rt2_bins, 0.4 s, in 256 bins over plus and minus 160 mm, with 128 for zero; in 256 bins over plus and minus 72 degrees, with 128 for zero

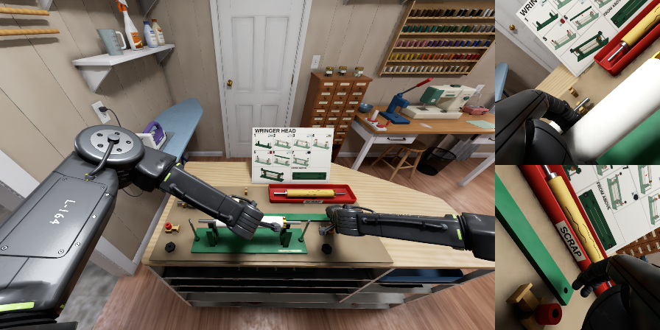R 492 -337 75, 0 -34 -94, 100 0 0, 57, tips 12 4 104, 20 74 105, 5 74 105, -8 34 56, -18 33 50. L 447 -7 150, 0 0 -100, -100 0 0, 32, tips 13 -18 104, 20 -62 105, 6 -62 105, -9 -36 47, -18 -35 42. Base. Camera 140 -1 670, 76 1 -65, 1 -100 0

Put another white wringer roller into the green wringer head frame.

0 128 128 128 128 128 128 73 128 128 128 128 128 128 128 128 128 128 128 128 128 128 128 128 129 111 127 128 129 200 128 128 128 128 128 128 128 128 128 128 128 128 128 128 128 128 128 128
